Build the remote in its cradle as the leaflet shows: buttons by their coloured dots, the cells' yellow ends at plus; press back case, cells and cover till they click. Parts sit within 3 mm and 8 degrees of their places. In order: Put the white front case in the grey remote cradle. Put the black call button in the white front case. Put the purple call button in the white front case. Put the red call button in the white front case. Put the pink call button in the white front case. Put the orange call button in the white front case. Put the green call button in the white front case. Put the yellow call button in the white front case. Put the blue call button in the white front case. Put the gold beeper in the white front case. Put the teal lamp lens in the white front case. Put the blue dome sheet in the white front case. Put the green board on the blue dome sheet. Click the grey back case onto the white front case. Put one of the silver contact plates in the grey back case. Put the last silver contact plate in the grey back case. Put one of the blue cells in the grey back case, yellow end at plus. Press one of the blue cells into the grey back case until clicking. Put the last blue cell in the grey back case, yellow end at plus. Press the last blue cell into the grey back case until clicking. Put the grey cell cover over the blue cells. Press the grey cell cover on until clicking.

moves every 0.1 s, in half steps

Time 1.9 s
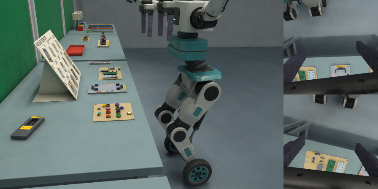C521 R509554634500600500524500403128e484498704 L530548573500600500524500403128e590477528

hold
B500500502
B501500508
B501500516
B502500525
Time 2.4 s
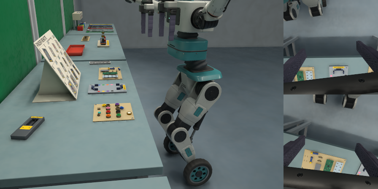C521 R509554632500600500527500404128e482498702 L533548572500600500528500404128e593477528

L502500499 B503500533
B504500540
B504500546
B504500552
R502500499 B505500559
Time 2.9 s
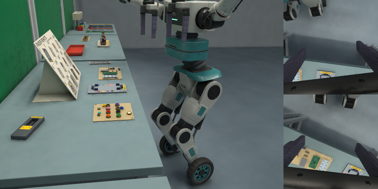C521 R511554618500600500544500410128e473498684 L545548563500600500544500410128e611478531

B505501564
B506501569
L502500499 B506500573
B506500576
R500500500 B507501578
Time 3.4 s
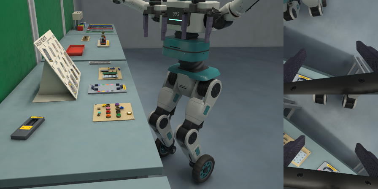C521 R520554598500600500567500426128e466498652 L568548555500600500567500426128e639478542

B507501580
B507500581
L501500502 B507500580
B507501579
B506501578
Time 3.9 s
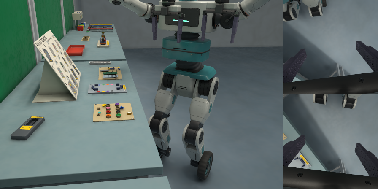C521 R536554580500600500587500450128e467498614 L595548553500600500587500450128e667478562

B506500576
B506500573
B506500568
B505501563
B505501558
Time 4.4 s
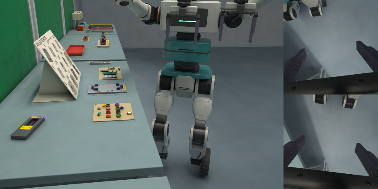C521 R553554568500600500597500475128e478498582 L617549559500600500597500475128e684478587

B505500553
B504500546
L497500500 B503500539
B502500532
B502500524
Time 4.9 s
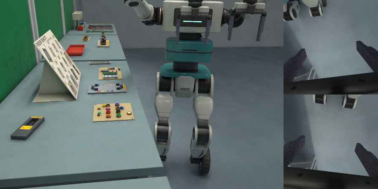C521 R565554564500600500600500490128e490498565 L629549564500600500600500490128e691478605

R497500500 B502500516
L499500498 B501500508
B503500502
B512500499
B524500499
